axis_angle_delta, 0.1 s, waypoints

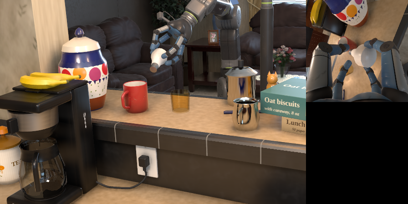R 450 328 162, 74 15 -66, -64 -13 -75, 61, tips 0 -36 144, 40 -6 145, -6 41 145, -32 0 144. Camera 901 1871 456, -25 -93 -28, -96 28 -6

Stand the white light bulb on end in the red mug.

position: 1.7 2.1 1.5; rotation: -0.74 -0.22 0.63 20.0; gripper: 4.6; thumb: 0.0 0.0 0.0; index: -0.9 0.5 -0.2; middle: 0.5 -1.0 -0.2; ring: 0.1 0.0 -0.1
